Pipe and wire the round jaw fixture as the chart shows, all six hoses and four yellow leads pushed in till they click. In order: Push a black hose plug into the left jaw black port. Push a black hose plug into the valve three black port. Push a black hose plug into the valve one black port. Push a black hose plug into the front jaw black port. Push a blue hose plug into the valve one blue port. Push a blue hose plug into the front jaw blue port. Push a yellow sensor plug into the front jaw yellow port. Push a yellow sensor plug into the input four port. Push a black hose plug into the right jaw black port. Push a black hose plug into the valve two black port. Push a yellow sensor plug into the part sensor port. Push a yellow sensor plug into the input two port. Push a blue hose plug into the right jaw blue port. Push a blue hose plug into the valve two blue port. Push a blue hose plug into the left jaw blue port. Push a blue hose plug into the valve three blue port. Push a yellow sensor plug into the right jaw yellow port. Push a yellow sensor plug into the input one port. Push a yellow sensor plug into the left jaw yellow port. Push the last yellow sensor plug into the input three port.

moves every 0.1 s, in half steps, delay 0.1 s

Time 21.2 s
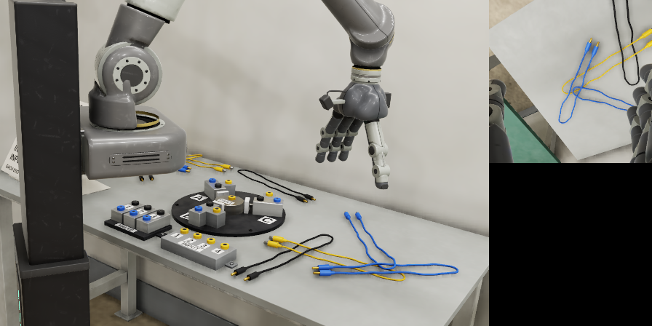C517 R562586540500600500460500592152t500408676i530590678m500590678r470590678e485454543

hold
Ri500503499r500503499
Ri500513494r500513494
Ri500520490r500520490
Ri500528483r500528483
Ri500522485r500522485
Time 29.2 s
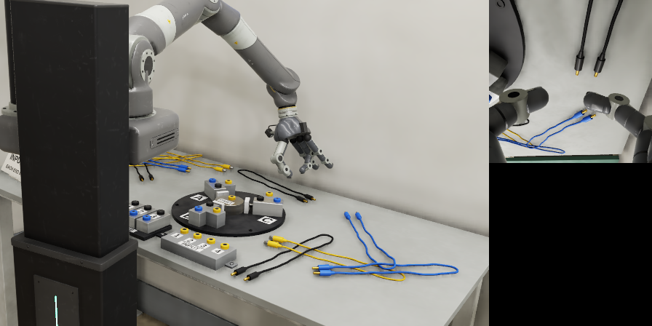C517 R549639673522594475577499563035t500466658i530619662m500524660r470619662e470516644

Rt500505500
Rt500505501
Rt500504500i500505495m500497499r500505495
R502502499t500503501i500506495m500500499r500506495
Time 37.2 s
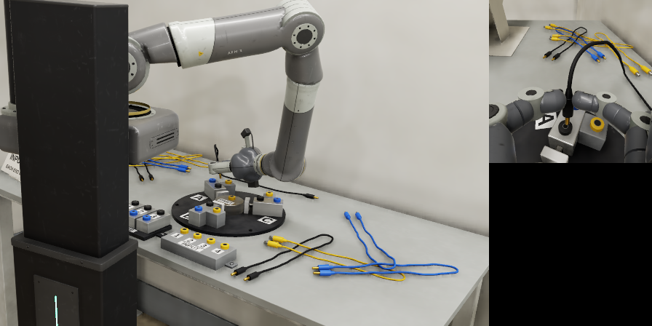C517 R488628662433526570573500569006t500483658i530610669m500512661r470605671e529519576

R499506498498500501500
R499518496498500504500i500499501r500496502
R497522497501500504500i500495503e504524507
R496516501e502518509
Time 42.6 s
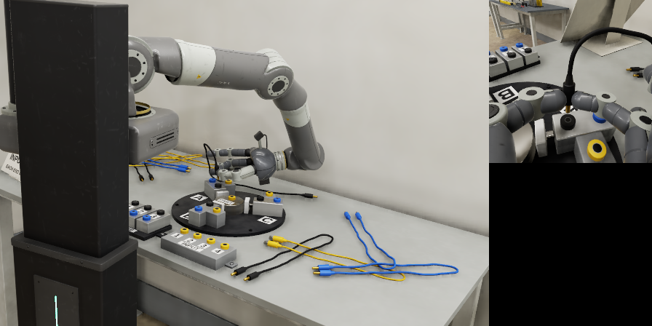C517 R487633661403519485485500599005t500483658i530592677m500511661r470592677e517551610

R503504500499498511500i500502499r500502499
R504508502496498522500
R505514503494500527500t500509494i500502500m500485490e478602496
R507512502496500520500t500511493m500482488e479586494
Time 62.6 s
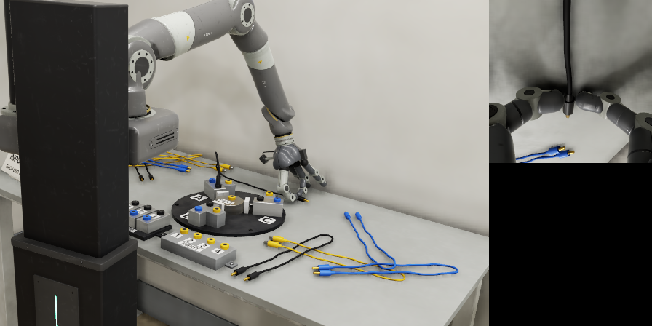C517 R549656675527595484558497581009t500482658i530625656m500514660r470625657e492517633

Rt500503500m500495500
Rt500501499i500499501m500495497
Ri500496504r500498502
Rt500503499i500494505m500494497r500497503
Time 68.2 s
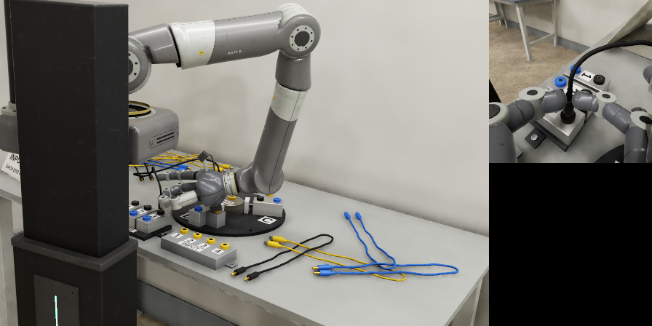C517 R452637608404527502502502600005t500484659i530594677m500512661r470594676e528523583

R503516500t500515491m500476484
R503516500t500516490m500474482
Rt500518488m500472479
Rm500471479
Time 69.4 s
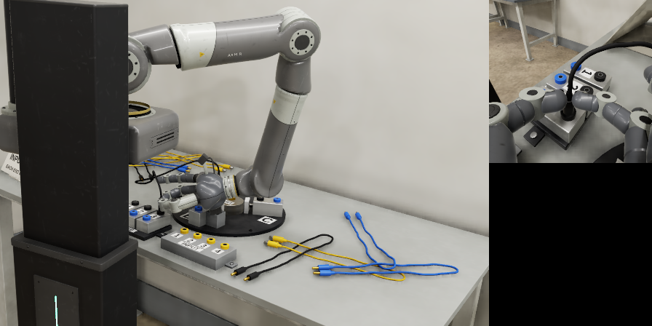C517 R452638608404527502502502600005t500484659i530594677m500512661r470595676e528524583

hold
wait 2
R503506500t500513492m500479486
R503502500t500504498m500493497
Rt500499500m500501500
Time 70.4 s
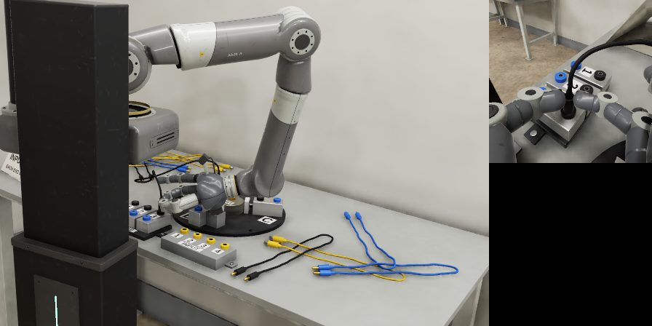C517 R452639608404527502502502600010t500481659i530594677m500514661r470595676e528524583

Rt500496499i500517491m500507499r500520489
Ri500516490m500504499r500517490
R503498500i500513491r500515489
R524494500i500513490r500512491
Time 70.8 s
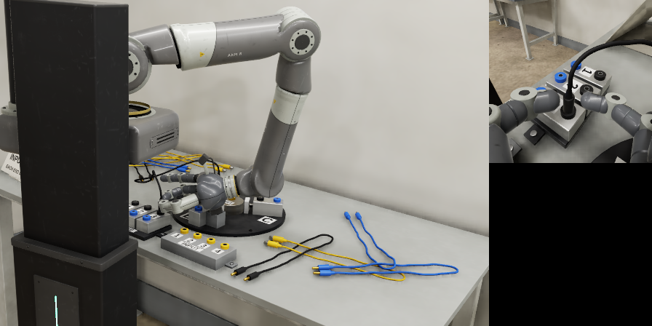C517 R452639608404527502502502600022t500476658i530612667m500522660r470613666e528524583

R550490499t500498501i500510492m500502500r500509493
R561480500i500505495r500505496
R561466503498504501500t500498500i500504496
R566444514498518501500t500499500i500505496
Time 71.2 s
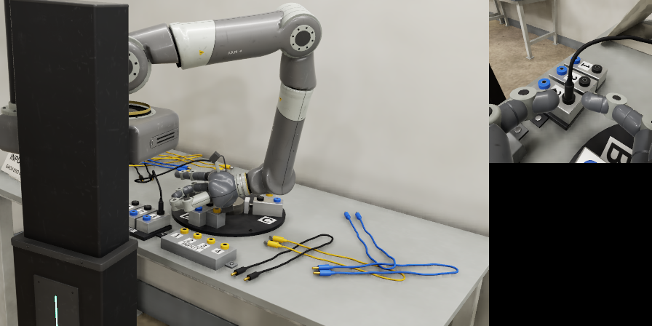C517 R463635608404528502503502600025t500475658i530621661m500523660r470624658e528519580

R571426526499532498500i500503497
R577422534499542498500i500504496
R578426541497550500500
R575432543497554500500
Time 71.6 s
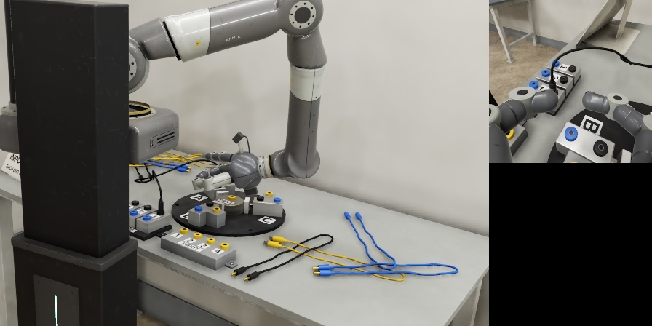C517 R479619614408529526528503596026t500474658i530624658m500524660r470624657e525504567

R572438546497556500500
R564442558496556498500e470440468
R553444573495554497500e463434488
R532450591495548494500e457434508
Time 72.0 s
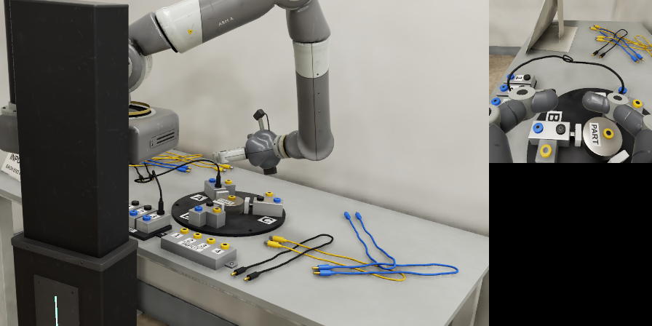C517 R495606627427533559564505577026t500474658i530625656m500524660r470624657e518490560

R508458604495540491500e454438529
R482470614494528490500
R464482617492518488500
R450490613491510487500
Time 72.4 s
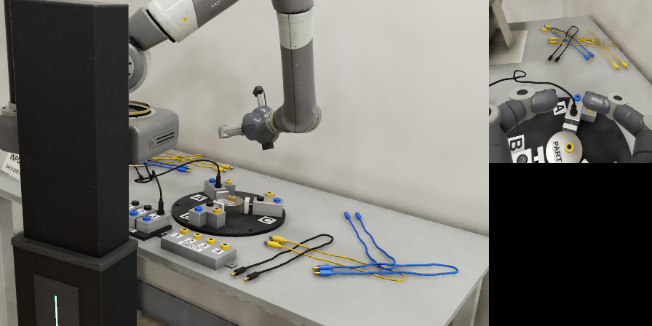C517 R496598650446540574581503558026t500474658i530625656m500524660r470624657e509478570

R440496608491504487500
R433502606491500487500
R429506604491500487500
R425510600491500487500
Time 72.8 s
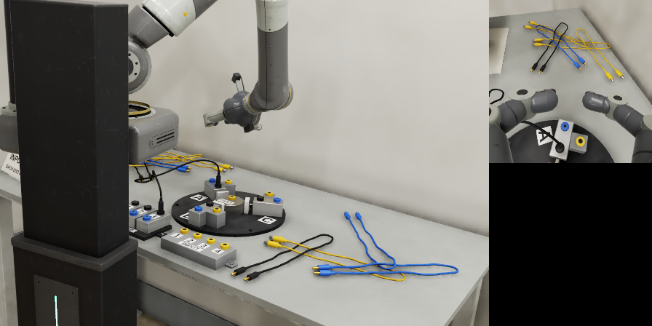C517 R483597674451550572582499557026t500474658i530625656m500524660r470624657e500475585

R420514594492500488500
R416522589491504489500
R412528585491506489500
R407534573492508491500
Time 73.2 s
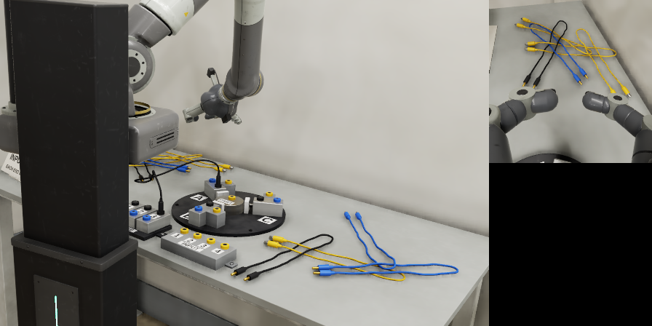C517 R466601695455558569583497556026t500474658i530625656m500524660r470624657e493476600

R405542559493512495500
R409548542495514497500
R416554528495516497500
R413556522494518500500
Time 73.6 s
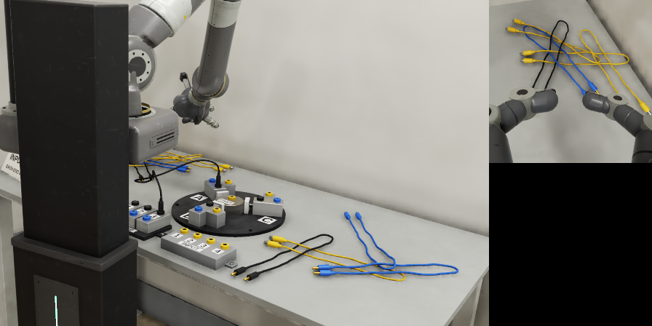C517 R447611707463562569587497550026t500474658i530625656m500524660r470624657e482481617

R411560519496518501500
R415560515496518501500e408532575
R430552511497516500500e421530558
R447536506497512500500e438524538
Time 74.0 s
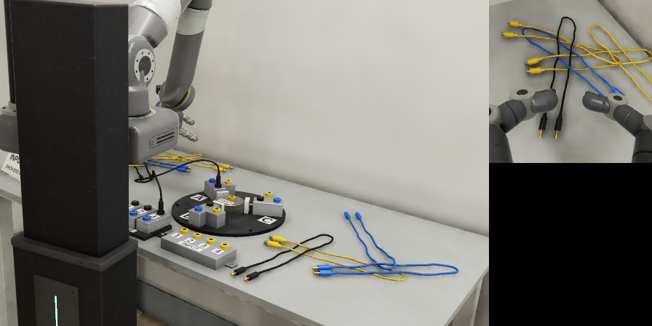C517 R429623712470564571592500538026t500474658i530625656m500524660r470624657e465487632

R472518501e463512519
R493506498499502498500e487502506
R500502497e497500503
Re498502501
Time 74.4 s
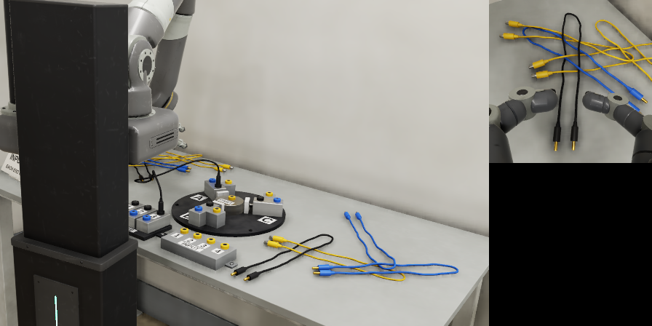C517 R425626712474564572594500534026t500474658i530625656m500524660r470624657e461489635

hold
hold
R505494493497492500500
R510488484496482501500
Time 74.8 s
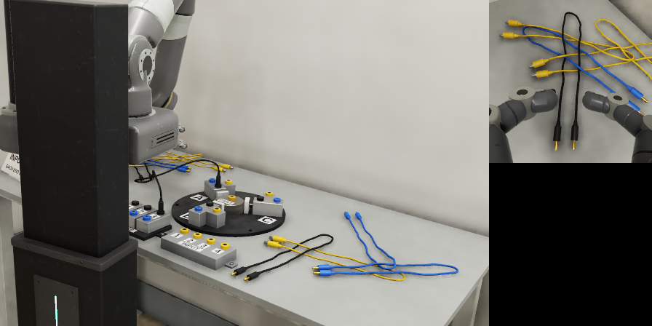C517 R424626712473565571594500535026t500474658i530625656m500524660r470624657e462488634

R517486477493474501500
R517488474489468499500
R519490476487466498500e604512452
R517494486486474493500
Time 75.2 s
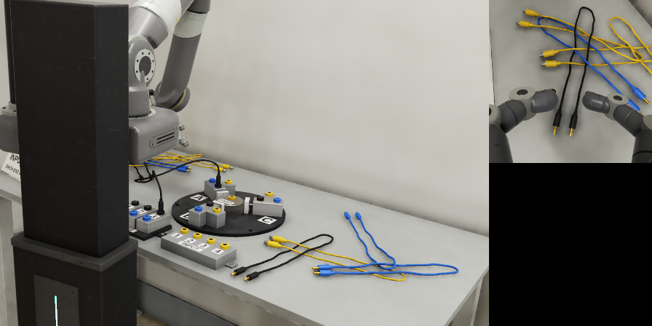C517 R427624707460569560585502553026t500474658i530625656m500524660r470624657e478488626

R513498497482484489500
R503502503480488489500
R507500508481492487500e600572469
R513496515480496483500e563564487
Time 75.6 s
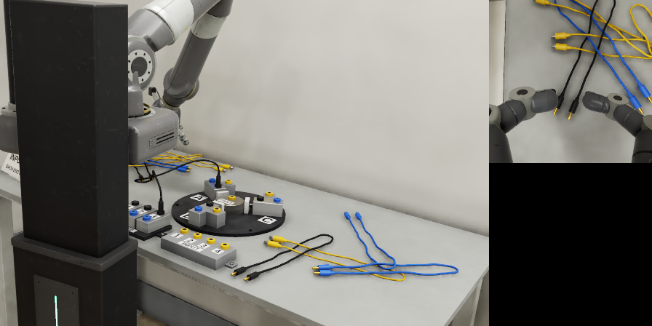C517 R429624706460579545578504563026t500474658i530625656m500524660r470624657e495497619

R501500523472498480500e510544521
R494506529465502475500e460522551
R488510532459506472500e426514570
R488510529457510469500e405516577
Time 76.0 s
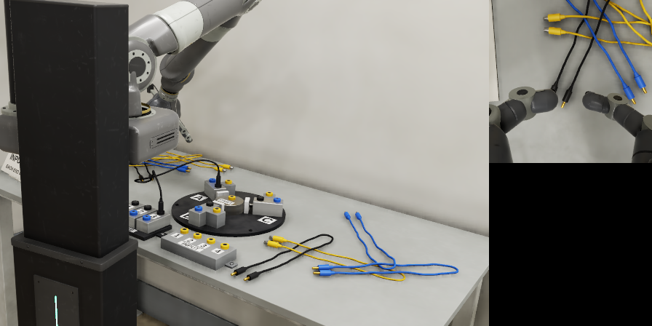C517 R430625711474593526579505561026t500474658i530625656m500524660r470624657e491504628

R486512520458512467500
R481516509460516469500
R475518493462520469500e398536560
R472526477464522471500e414552551
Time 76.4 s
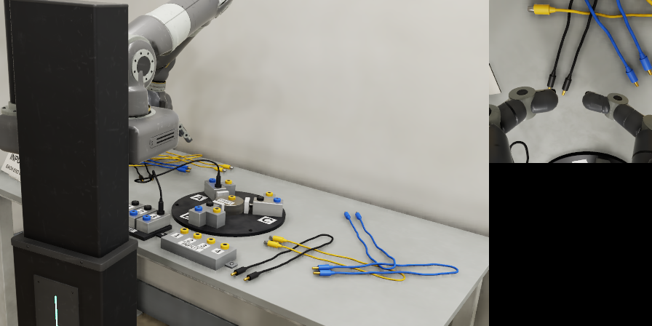C517 R428628713496600497587505550026t500474658i530625656m500524660r470624657e470510642

R471542464468524472500e430568545
R473556463472524477500e449582536
R482562473481516485500e473582524
R492554488491506492500e486566515
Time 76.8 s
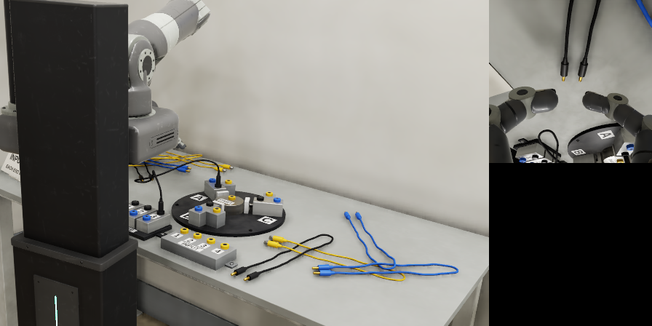C517 R422637706511596473594499533026t500474658i530625656m500524660r470624657e460527650

R498530494e491532508
hold
R499500498
hold
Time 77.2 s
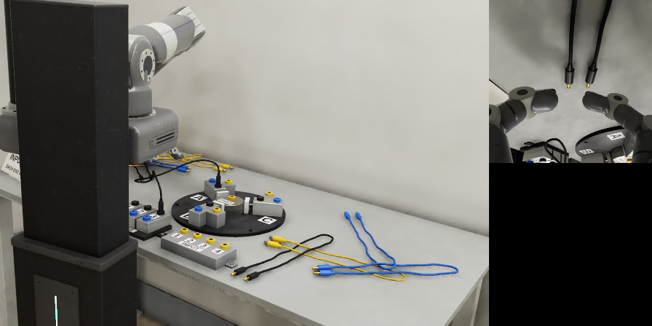C517 R422643705512595471595497532026t500474658i530625656m500524660r470624657e459531651

R500506497
R498524486
R497542476
R497550481500502500500
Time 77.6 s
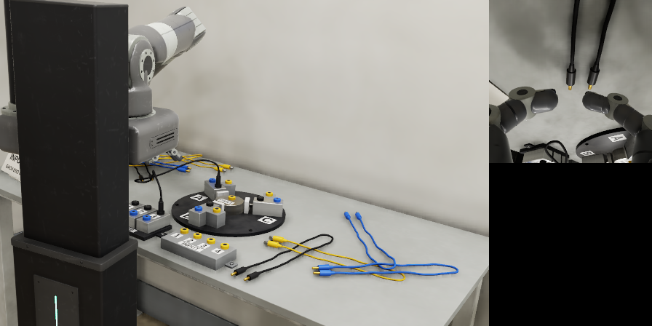C517 R422647703513595471595497532026t500474658i530625656m500524660r470624657e459532651

R495544491500504500500
R482528497500512500500
R470512497500518500500
R468506496500520500500
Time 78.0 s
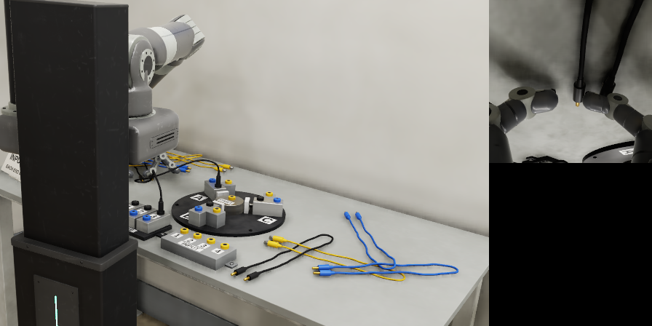C517 R419655701511595470597497526026t500474658i530625656m500524660r470624657e457537652

R473504497500518500500e496512501
R486502499501510502500e507510499
hold
R500500500
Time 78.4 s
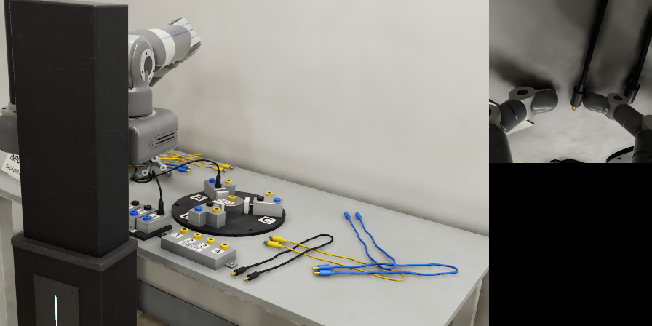C517 R414656700507595469599497516026t500474658i530625656m500524660r470624657e457539652

hold
hold
hold
hold
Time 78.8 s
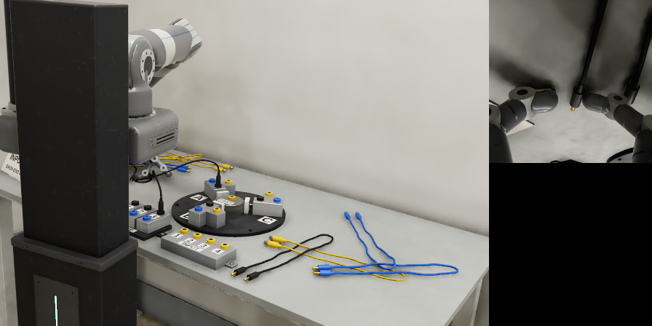C517 R414656700507595469599498516026t500474658i530625656m500524660r470624657e457539652

hold
hold
R507500505500508500500
R515502511500514500500
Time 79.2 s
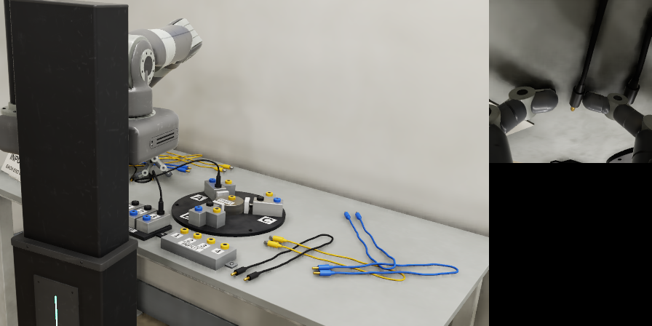C517 R414656700507595469599498515026t500474658i530625656m500524660r470624657e457539652

R512504514500516500500
R505504512500516500500e506518500
R500504506e508518501
R501506502i500499501e507514499
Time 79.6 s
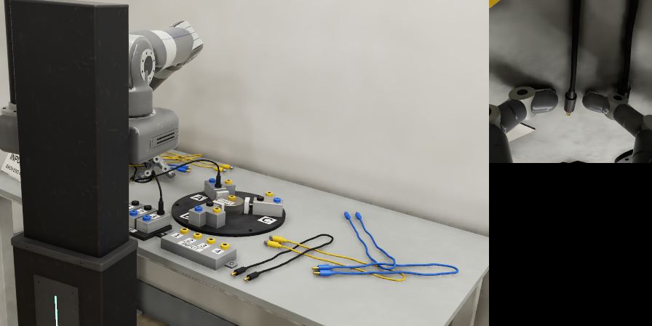C517 R416656703503595468600498504026t500474658i530625656m500524660r470624657e458542652

Re506508500
hold
hold
Rt500503501m500496500
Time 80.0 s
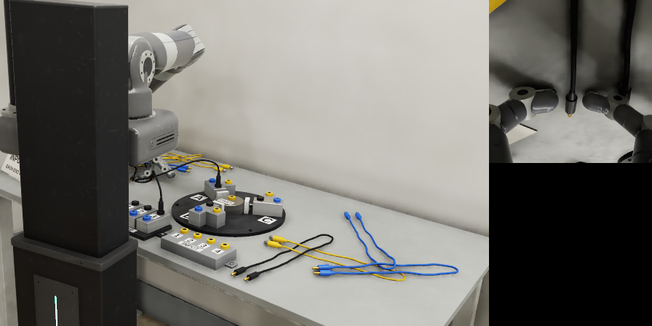C517 R416656703504595469600497504026t500474657i530626656m500523660r470624657e459542651

Rt500504501m500495500
Rm500495500
Rt500503501m500495500
Rt500503500m500495500
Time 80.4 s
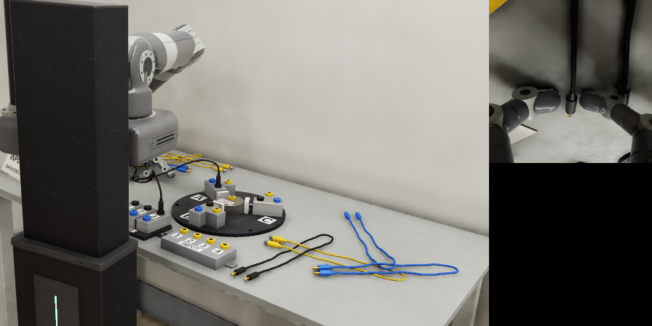C517 R416656703503595469600497503018t500478658i530626656m500519660r470624657e459542651

Rt500503500m500495500
Rt500503500i500499501m500495500
Rt500503501m500495500
Rt500500501m500499500
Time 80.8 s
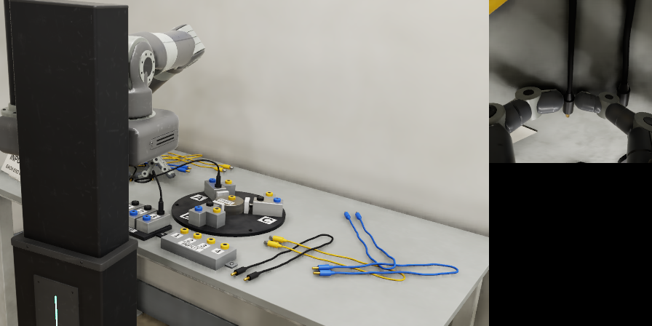C517 R416656703504595469600497503009t500481657i530626656m500514660r470624657e459542652

Rt500504497i500496504m500491494r500497502
Rt500510494i500493506m500481488r500494505
Rt500515491m500474482r500493506
Rt500515491i500493506m500476484r500492506
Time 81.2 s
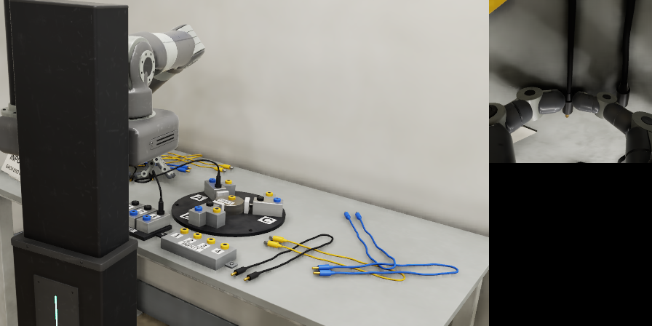C517 R416656703504595469600497503006t500482657i530624657m500511659r470620660e459542652

Rt500517490i500493506m500475483r500492506
Ri500493506m500474483r500492506
Rr500492505
Ri500493506m500474482r500492505
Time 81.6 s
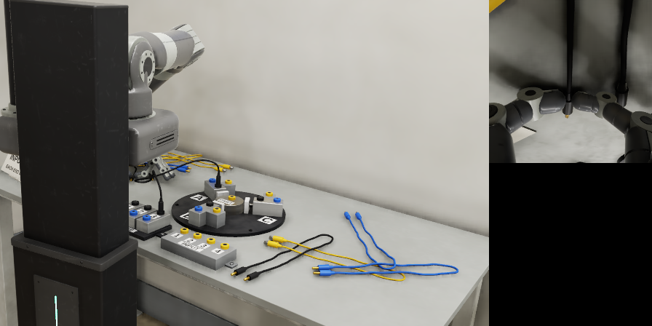C517 R416656703504595469600496503006t500482657i530623658m500511660r470611668e458542652

Ri500493506r500492505
Rr500492505
R500498497
R502472493501498502500i500491507
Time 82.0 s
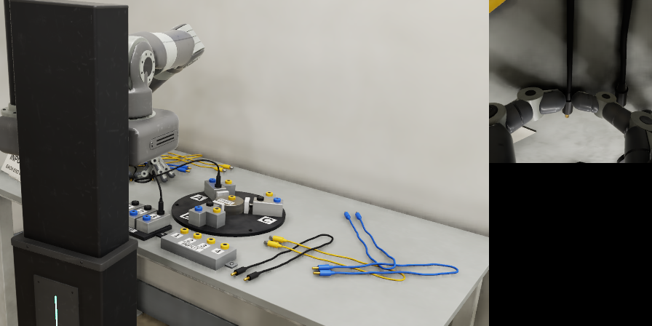C517 R416656703505595469600496503006t500482657i530623659m500511660r470602674e459542652

R507444486505496503500
R516440473514490501500t500515491i500492506m500476484r500499500
R524452461521484500500t500513492i500492505m500479486r500499500
R526462454523480502500t500511494i500492505m500483490r500497501
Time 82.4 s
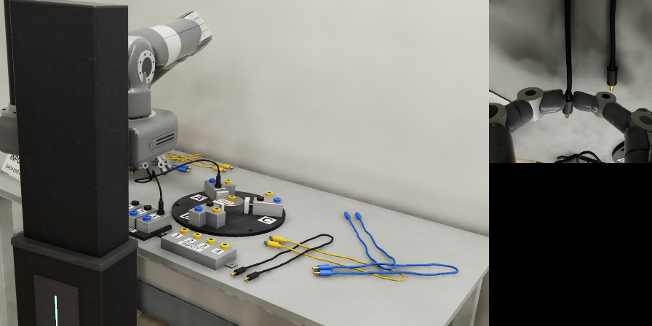C517 R419646699506597477600496509006t500482658i530613667m500511660r470599675e469526647

R531478447525476502500t500509495i500492505m500485491r500496502e569436458
R535494440530474501500t500511494i500492505m500483489e570444452
R534502439532474504500t500513492i500492504m500480487e560442450
R531504438529470506500t500514491i500495502m500478485r500499500e542434450
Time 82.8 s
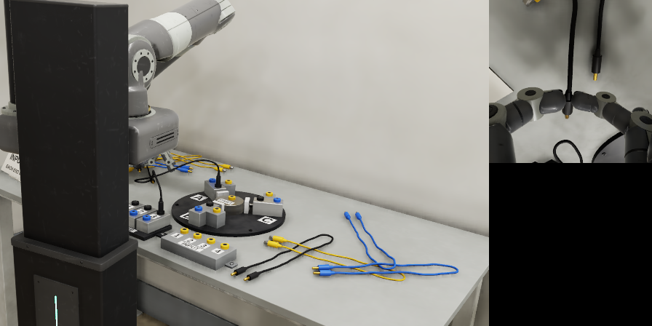C517 R426642688508600500596492526006t500482658i530602673m500511660r470595677e483512637

R530502440528468508500t500516490i500497501m500475483e526430454
R530498440526464509500i500496501m500474482e529440451
R527492439523460512500i500496502e555468441
R522488441520456511500e579492429
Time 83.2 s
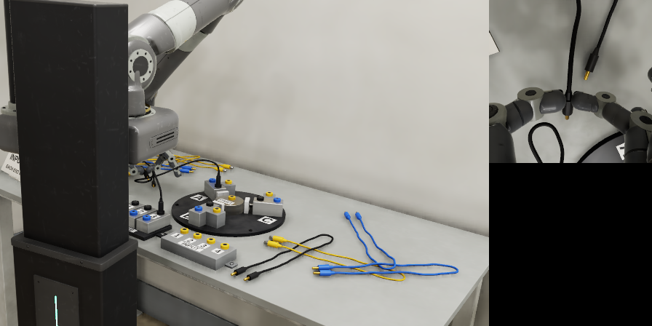C517 R432642675499597522587490549005t500482657i530596675m500511660r470594677e491500625

R519482443519454513500
R515478444516452512500
R511474448512448514500
R509472450510448515500
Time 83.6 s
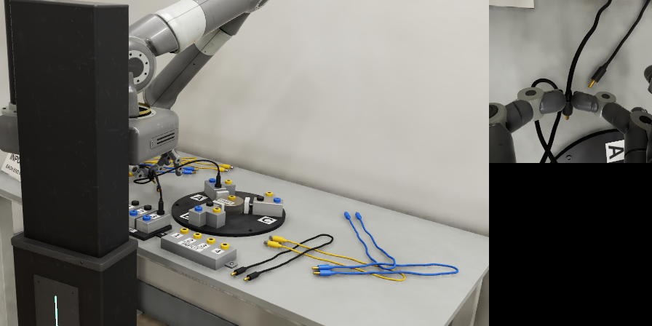C517 R435638662480593531564489576005t500482657i530595677m500511660r470594677e505497608

R506470449509448516500t500518490m500473481
R502470445506450519500
R500468439504452523500
R494468429501456531500
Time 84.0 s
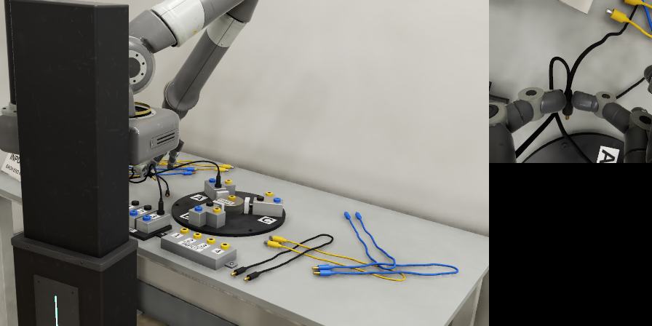C517 R435631649457587524532489594005t500483658i530594677m500511661r470594677e501484599

R487468416499462538500
R482480409496468544500t500518489m500471480
R476498409493476546500
R479526431492484536500
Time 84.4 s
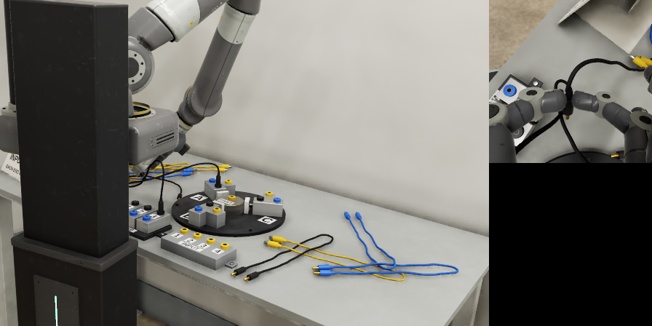C517 R430625630429570509508495600005t500483658i530594677m500512661r470594676e507488595

R488548462494492521500
R495542486497496508500
R499520496t500517489m500472480
Rt500518488m500471479
